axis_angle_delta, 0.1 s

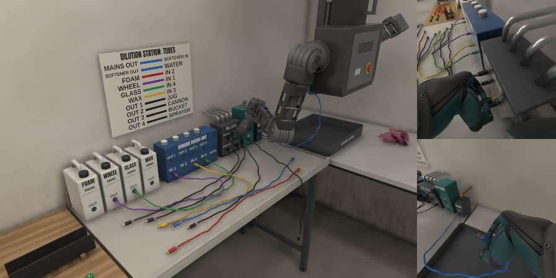R 323 -394 275, -22 41 -89, 97 10 -20, 1, tips 20 36 106, 18 59 108, 6 46 63, -10 44 56. L 487 109 101, 38 -31 -87, 2 -94 35, 1, tips 18 -35 105, 19 -57 107, 7 -45 63, -10 -43 55. Base. Camera -599 1339 789, 68 -62 -39, -68 -73 -3

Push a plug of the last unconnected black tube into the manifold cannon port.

right position: 0.1 0.0 0.0; rotation: -0.38 -0.93 -0.01 0.1; gripper: 0.0; thumb: 0.0 0.9 -0.4; index: 0.2 -1.0 -0.6; middle: 0.0 0.0 0.0; ring: 0.0 0.0 -0.1
left position: -0.3 0.0 0.3; rotation: 0.22 -0.82 0.53 0.1; gripper: 0.0; thumb: 0.4 -1.8 -1.0; index: 0.4 1.7 -1.1; middle: 0.0 0.0 0.0; ring: 0.0 0.1 0.1
base: 0.0 0.0 0.0
